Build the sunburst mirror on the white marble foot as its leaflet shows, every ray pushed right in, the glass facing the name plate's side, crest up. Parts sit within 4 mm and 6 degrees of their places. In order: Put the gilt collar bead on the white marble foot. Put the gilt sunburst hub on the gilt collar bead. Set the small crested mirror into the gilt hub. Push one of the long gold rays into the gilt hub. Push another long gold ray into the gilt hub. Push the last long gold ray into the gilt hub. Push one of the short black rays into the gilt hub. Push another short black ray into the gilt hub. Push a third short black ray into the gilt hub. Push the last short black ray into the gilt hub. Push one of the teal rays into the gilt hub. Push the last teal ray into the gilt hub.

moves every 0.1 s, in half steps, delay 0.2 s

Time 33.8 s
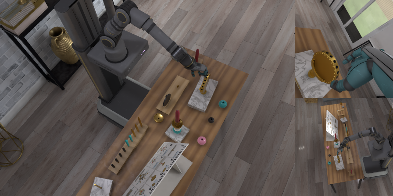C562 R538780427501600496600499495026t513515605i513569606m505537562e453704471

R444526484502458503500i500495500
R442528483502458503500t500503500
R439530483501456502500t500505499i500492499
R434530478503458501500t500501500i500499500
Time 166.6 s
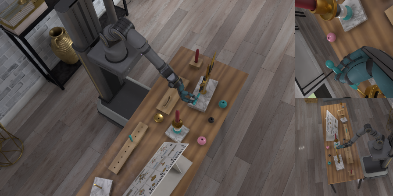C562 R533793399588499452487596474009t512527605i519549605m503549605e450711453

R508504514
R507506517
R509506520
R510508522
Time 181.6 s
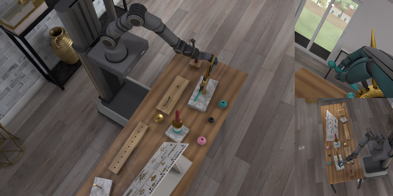C562 R564794457558581498570449449009t512530605i518552606m503551605e465712475

hold
hold
hold
hold
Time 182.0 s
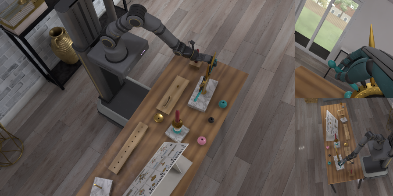C562 R563794456558581498570449450009t512530605i518552606m503551605e465712474

Rt500503500i500499500m500499500
Rt499500500i499500500m500499500
Rt500499500i500501500m500501500
Rt500498500i500502500m500502500
Rt500498500i500503500m500503500
Rt500497500i500503500m500503500
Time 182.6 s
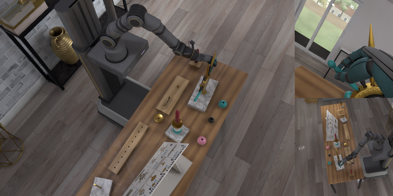C562 R563794456558581498570449450011t512529606i518553606m503552606e465712474

Rt500491499i500507499m500508499
Rt500491499i501506499m501507499
Ri501504499m502505500
Ri501501500m502501501
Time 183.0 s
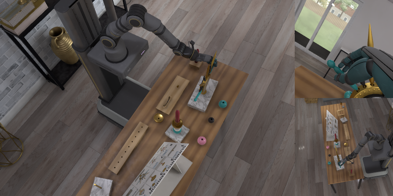C562 R563794455558581498570449450021t512524605i518558606m503558605e465712474

Ri501500500m501499500
Rt501500500
hold
R497498499
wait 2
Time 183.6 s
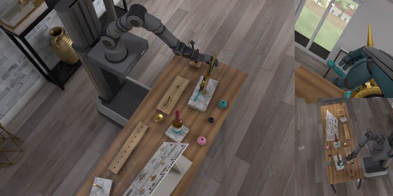C562 R563794456558581498570449450028t513519605i520560605m505560605e465712474

R502498503
R503494510
R506488518
R506478529
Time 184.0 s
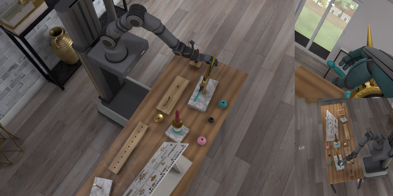C562 R563794456558581498570449450028t513519605i520560605m505560605e465712475

R507470540
R508460549
R505454553497504499500
R500444551492508498500
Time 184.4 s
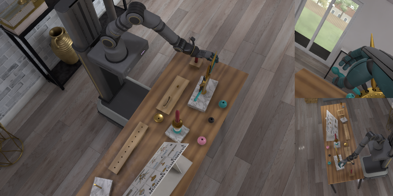C562 R565790462558581498570449450028t513519605i520560605m505560605e463710479

R488436542487514494500
R471430526482520492500
R458424515480526493500
R452424512479530496500
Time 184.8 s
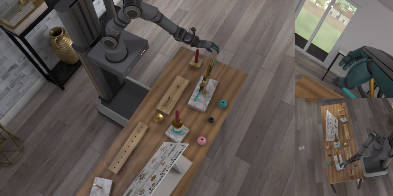C562 R564779471560580490565445448028t513519605i520560605m505560605e458705486

R452424517483534498500
R458426523485534502500
R465434523489532504500
R474444520491528505500
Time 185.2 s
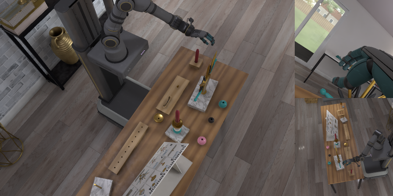C562 R555765473558576469553436444028t513519605i520560605m505560605e449700491

R485460514494520506500
hold
hold
hold
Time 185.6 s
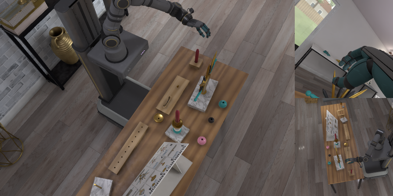C562 R551756477550575457547435440028t513519605i520560605m505560605e447699493

hold
hold
hold
hold
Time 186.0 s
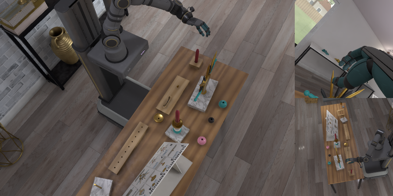C562 R551756477549576456547435440028t513519605i520560605m505560605e447699493

hold
hold
hold
hold
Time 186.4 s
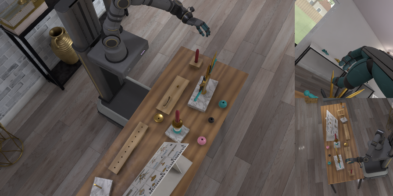C562 R551756477549576456547435440028t513519605i520560605m505560605e447699493

done
